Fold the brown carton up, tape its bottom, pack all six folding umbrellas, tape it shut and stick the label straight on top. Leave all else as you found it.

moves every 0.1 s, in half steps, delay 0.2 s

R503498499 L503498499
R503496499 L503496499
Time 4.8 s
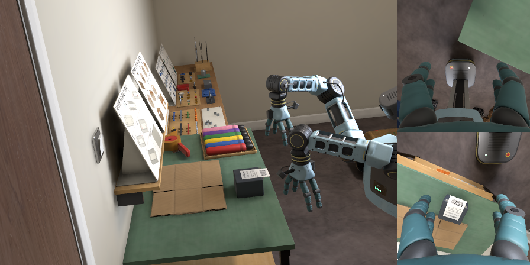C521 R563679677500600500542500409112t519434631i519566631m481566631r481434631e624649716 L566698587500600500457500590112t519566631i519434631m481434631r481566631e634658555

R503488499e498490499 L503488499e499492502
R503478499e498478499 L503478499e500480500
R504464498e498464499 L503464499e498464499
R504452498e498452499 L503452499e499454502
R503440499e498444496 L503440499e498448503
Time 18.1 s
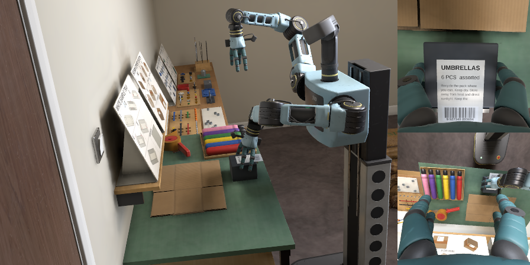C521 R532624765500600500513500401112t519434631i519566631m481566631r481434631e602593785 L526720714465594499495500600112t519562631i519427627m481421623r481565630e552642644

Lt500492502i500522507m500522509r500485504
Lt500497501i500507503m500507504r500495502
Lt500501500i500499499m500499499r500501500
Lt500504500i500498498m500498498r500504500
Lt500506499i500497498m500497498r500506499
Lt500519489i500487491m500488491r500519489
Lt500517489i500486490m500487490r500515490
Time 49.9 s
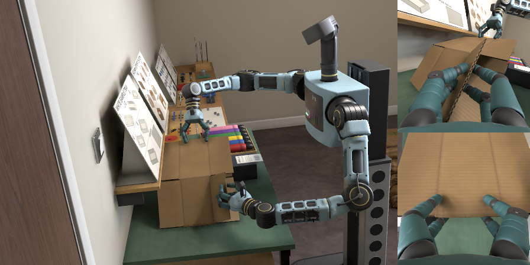C521 R477686705500587451400500500071t520454631i519542629m481539632r481464631e541645773 L500706624437495578578492562000t516516631i519501627m481482632r481496625e610700582

R506506499496498500500t498501500r500494500
R508506503484498499500m500503499
R507504507479498499500t498501500i500500502
R508500510484498499500r500494500
R505498510496498500500
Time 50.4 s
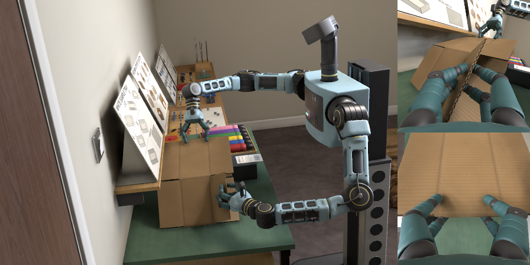C521 R477686705500583444400500500071t520455631i519543630m481541631r481462631e543648776 L500706624438495578578491562000t517516631i519502627m481483632r481497625e610700582

R504498509508498498500m500502500 L504500505
R504498498 L504498493507502500500t502477489i500523482m500539478r500481487
R502500485510498499500 L504496482513502499500
R503500473 L504496472515502498500
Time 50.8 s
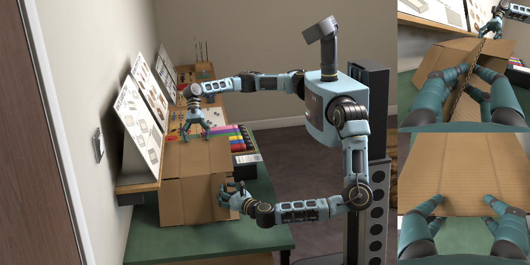C521 R478686707500582443400500499071t519456631i519543631m481541631r481459631e543648777 L500706625438494578579491561000t517516631i519502627m481483632r481497626e610700583

R503502469e486492477 L504496467517502499500
R502502466i500499500m500502499e488492478 L502496466516502501500e494502499
R502502466 L502498466516502501500e494502499
R503502464m500501499 L504498467516502501500e493504500
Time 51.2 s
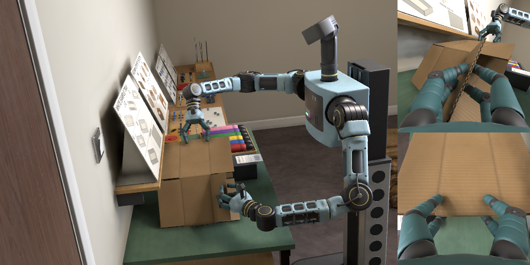C521 R478686703501583445400500499071t520455631i519542631m481540632r481458631e542647774 L500705621438490578579487560000t517516631i519501627m481483632r481497626e610700583

R502502466 L503498469516502501500e494502506
R503502473m500502500 L504498479e493502507
L503498488e496502507
L502498497507502500500
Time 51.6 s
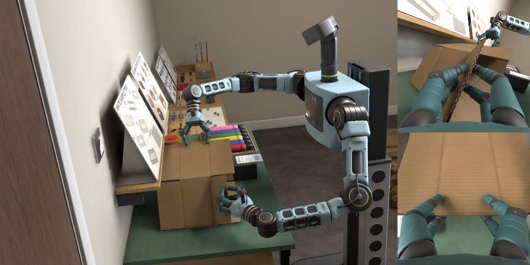C521 R478686697500583445400500499071t520455631i519542630m481540632r481458631e540647771 L500705616438485577579484559000t517516631i519501627m481483632r481497626e609700583

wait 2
Rm500502499 Lt501478489i501523481m501539478r501481487
hold
Ri500498501m500501499
Ri500499501m500502499 L502496504
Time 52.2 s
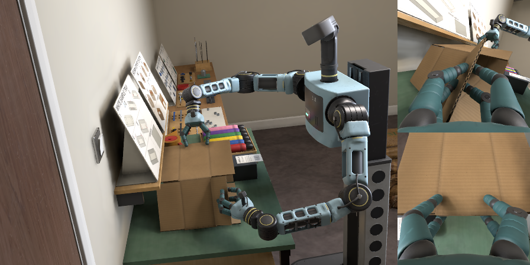C521 R478686696500583445400500499071t520455631i519543630m481540632r481458631e540647771 L500705615438484577579482559000t516516631i519502627m481483632r481497626e609701583

L504496505
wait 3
R505504492 L503496495509500496500
R503506483 L503496488513498491500i501524480m501539478
R503508476 L503496480515496488500
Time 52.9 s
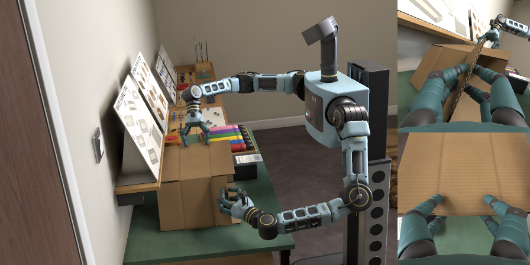C521 R478686696500583445400500499071t520455631i519543630m481541632r481458631e540647771 L500705615438484577579482559000t516516631i519502627m481483632r481497626e609701583

R503510473 L503496476516496486500e508502503
R503510469 L503498476518496486500e507504507
R504512463 L501500475518496486500e505506510
R505510458 L503502473518498486500e503504507
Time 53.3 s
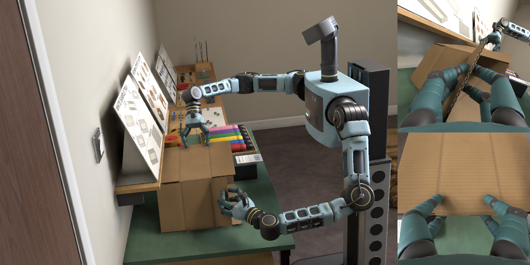C521 R478687692501583445400500499071t520455631i519543630m481541631r481459631e539647768 L501704611435484574575473560000t516516631i519502627m481483633r481497625e611700582

R506510457 L503504473518498486500e503502502
R504508455 L501506475518498483500i501523481m501541476r501483488e502502501
R504508455 L500508477516498482500e503502502
R505508454 L499510478517500480500e502502504
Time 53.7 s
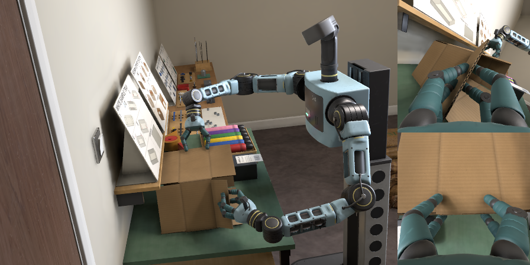C521 R478689687500584445400500500071t521456631i519543630m481541631r481459632e537647765 L501704607433481572573465559000t516516631i519502627m481482633r481496626e612701583

R504508455 L501510479515500479500t502477491m501541476r501482487e502502504
R505506465 Li501521483m501542475r501482487e502500501
R505506477 L500508496
hold
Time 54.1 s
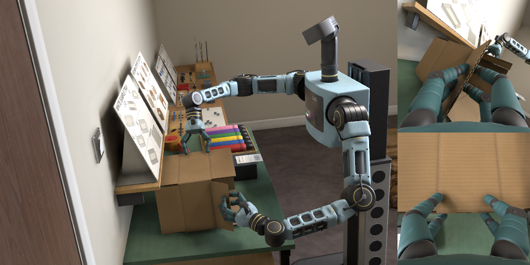C521 R478689681500584446400500500071t523456631i519543630m481541631r481459631e536647760 L501705602431479569570456556000t516517630i519503626m481481634r481496626e611702585

L498506503
Li501520485m501542474r501482486
hold
R505508484 L498506499501502491500
R504510474 L497506493501502494500
R504512463 L499506487502502497500
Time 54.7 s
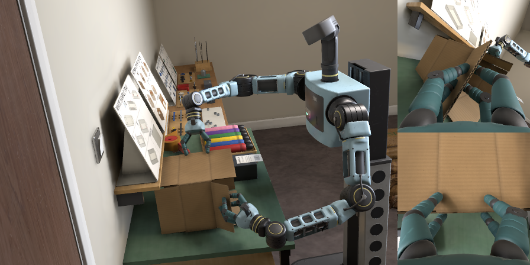C521 R478689680500584446400500500071t523456631i519543630m481541631r481459631e536647760 L501705602431479569569454556000t516517631i519503625m481482634r481496626e611702585

R504514455 L497506482501500498500
R506516452 L499508478
R506518449 L496508476
R506520457 L497506479t502478491i501519486m501542473r501480484
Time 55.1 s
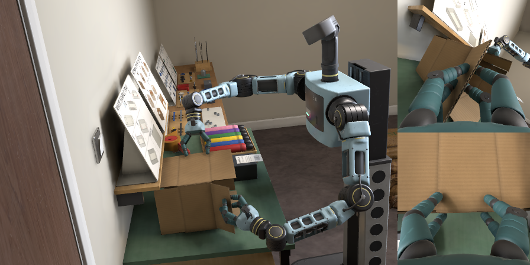C521 R478689676499584446400499500071t523456631i519543630m481541631r481459631e535647756 L501705599431475568571456555000t516517631i519503625m481482634r481497626e610702586

R506520468 L497504486
Li501518488m501541474r501477482
Li501517489m501540475r501476481
hold
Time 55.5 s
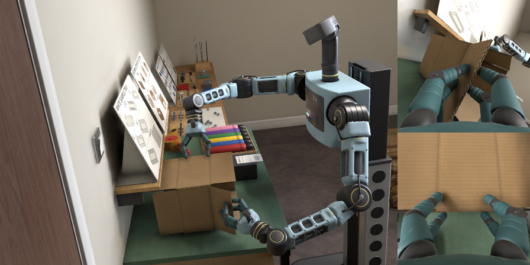C521 R478688671499584446400499501071t523456631i519543630m481541630r481459631e534647753 L501706596431475568571456555000t517517631i519504624m481484633r481499628e608702585

Li501516489r501475479
L497500501494500494500t501483494i501512492m501532483r501480485
Lt500494499i500504498m500512496r500493496
R503522495 Lt500501500i500499500m500499500r500501500
Lt500503500i500497501m500497500r500503500
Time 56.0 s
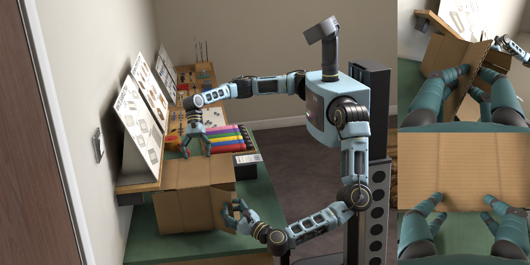C521 R478688671499584446400499501071t523456631i519543630m481541630r481459631e534647753 L501706596431476568570456556000t517517631i519504624m481484634r481500628e609702585

Lt500505500i500495501m500495500r500504500
Lt501517499i500472504m500483497r500527501
Lt501530499i500459505m500474497r500543500
Lt502537496i500460504m500476497r500544499
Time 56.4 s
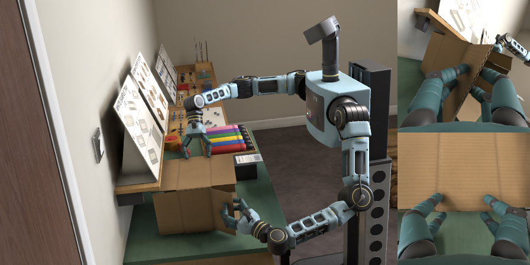C521 R478689670498584445400498501071t522455631i519542630m481540630r481457631e534647753 L501706596431478568570455556007t516522631i519499625m481479634r481505629e609701584

Ri500499501m500502501r500501500 L497502501t502520499m500485499r500525500
Rt497502500 Lt501501500i500486500r500509500
Rr500502500 Lt500490502i500494500m500498500r500501501
Ri500499501m500501501 Lr500499501
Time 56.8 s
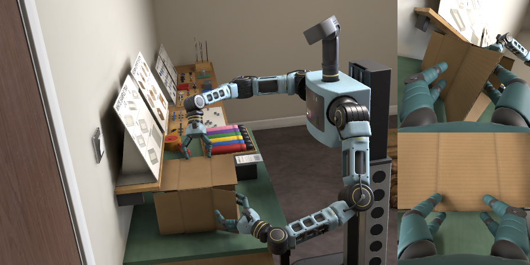C521 R478689670498584445400497500071t521454631i519541630m481539630r481457631e534647753 L501706596430478569569455556082t518556629i519459631m481455631r481547630e609701584

Rt497503500 L499502497
L514506485i500499500
L529512469
R500520500 L538514455498500499500e517500499
